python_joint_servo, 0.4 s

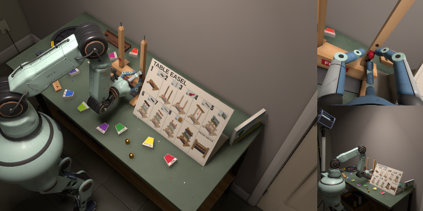R joints 26 55 132 -28 -94 87, 509 -139 116, 99 2 -13, 2 -100 -1, 32, tips 0 -23 147, 20 11 147, -23 13 147. Torso joints 308. Base. Camera -185 -900 1304, 43 39 -81, 67 -75 0
arm.servo_j([0.461, 0.953, 2.310, -0.480, -1.646, 1.520])
arm.gripper.move(0.032)
arm.move_thumb(0.000, -0.023, 0.147)
arm.move_index(0.020, 0.011, 0.147)
arm.move_middle(-0.023, 0.013, 0.147)
torso.move(0.308)
base.move(0.000, 0.000, 0.000)

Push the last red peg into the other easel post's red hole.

arm.servo_j([0.463, 0.845, 2.418, -0.586, -1.490, 1.475])
arm.gripper.move(0.030)
arm.move_index(0.020, 0.012, 0.147)
arm.move_middle(-0.021, 0.011, 0.147)
